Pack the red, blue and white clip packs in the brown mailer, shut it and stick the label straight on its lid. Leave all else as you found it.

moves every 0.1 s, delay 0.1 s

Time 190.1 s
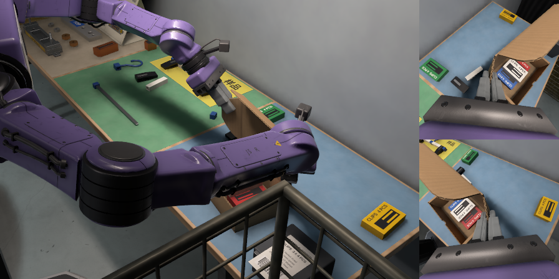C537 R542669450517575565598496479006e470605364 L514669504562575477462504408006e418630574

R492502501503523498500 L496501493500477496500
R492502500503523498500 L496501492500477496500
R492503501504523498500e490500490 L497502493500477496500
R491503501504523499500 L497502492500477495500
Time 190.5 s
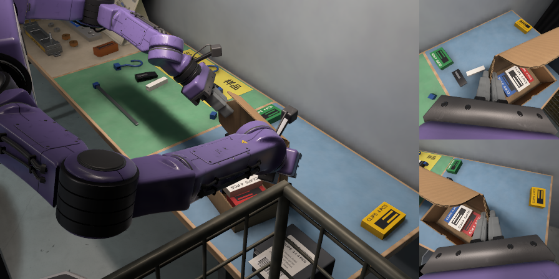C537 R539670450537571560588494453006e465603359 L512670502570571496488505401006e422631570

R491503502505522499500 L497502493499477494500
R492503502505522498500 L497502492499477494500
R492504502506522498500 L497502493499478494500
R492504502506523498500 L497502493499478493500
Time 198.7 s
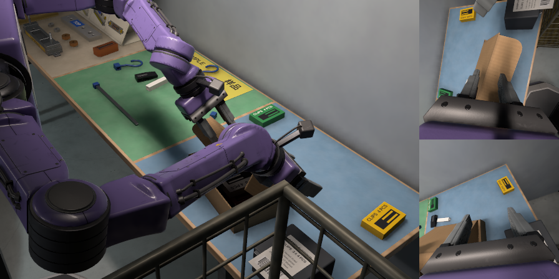C537 R548664438556570544549514414080e458610352 L509662466551585492427539445042e440609544

R502512546494496523500
R497516547493496522500
R493518546493496522500
R490520545493496521500
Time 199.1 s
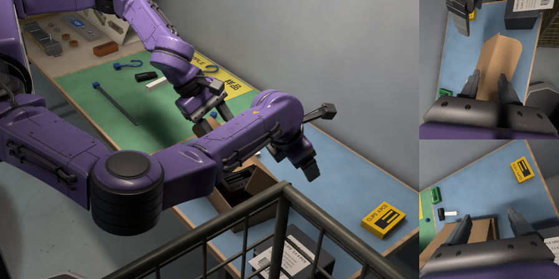C537 R548668453533585540549521415080e473611367 L509662466551585492427539445042e440609544

R488520544493496521500
R487520544493496521500
R486520544494496521500
R486522541494496520500
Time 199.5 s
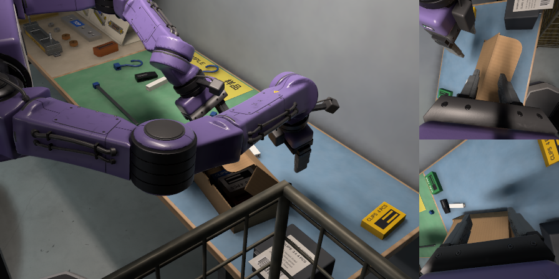C537 R544675469508594534547526416080e483611386 L509662466551585492427539445042e440609544

R488524536495497518500
R491528526496498513500
R495531516498499508500
R498530507
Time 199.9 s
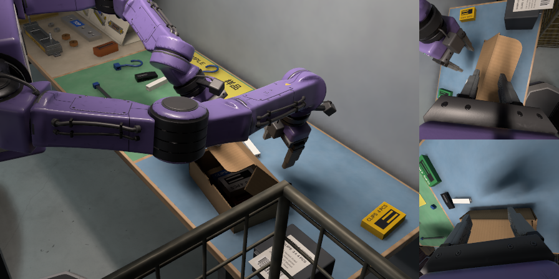C537 R540683480487595528544531416080e487614407 L509662467551585492427539445042e440609544

R499525502
R500517500
hold
hold
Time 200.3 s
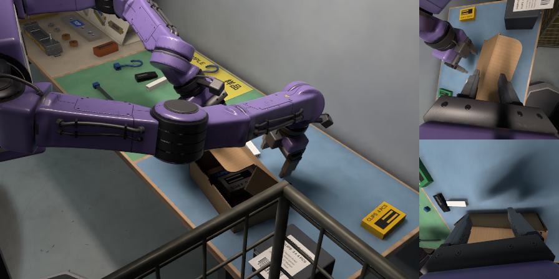C537 R540692481486595528544531416080e487619412 L509662467551585492427539445042e440609544

hold
R499504499
R498508499
R496514498
R495516498
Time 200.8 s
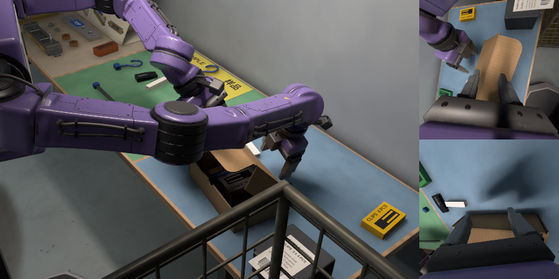C537 R540692481486595528544531416080e486620412 L509662467551585492427539445042e440609544

R493514497
R493509496
R493505496 L499503500
R494502497 L499506499
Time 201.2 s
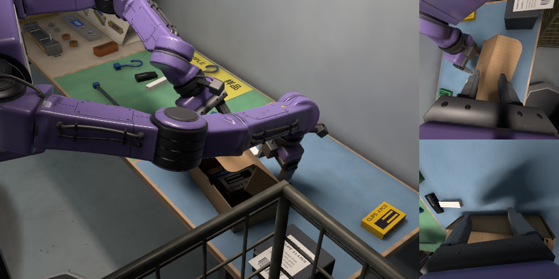C537 R538698480486595528544531416080e486622410 L509662467551585492427539445042e440609544

R496501498 L498511499
R498500499 L498514499
L498516499
L499516500
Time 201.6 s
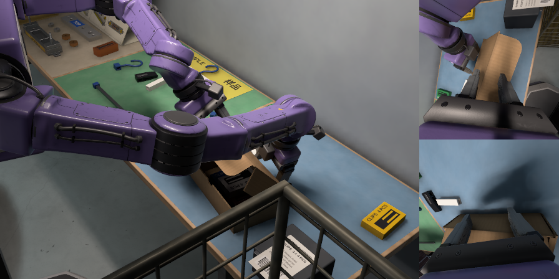C537 R536698479486595528544531416080e486622408 L508664466551585492427539445042e440611544

L501516501
L503517502
L504518502
L506517503
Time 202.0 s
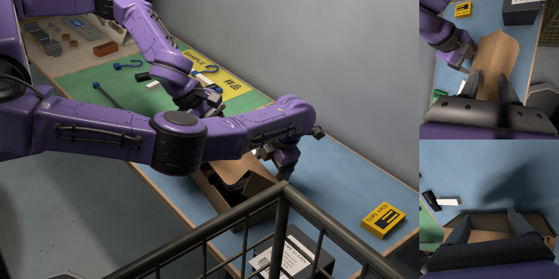C537 R536698479486595528544531416080e486622408 L508670466551585492426539445042e439613544

L506517503
L506516503
L505515502e499512498
L505511502
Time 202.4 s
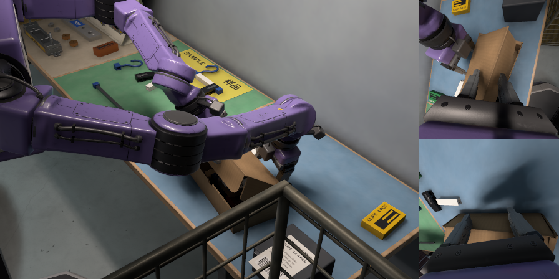C537 R536698479486595528544531416080e486622408 L509675467551586492426539445042e439616543

L504508502
hold
L504502502501500499500
hold
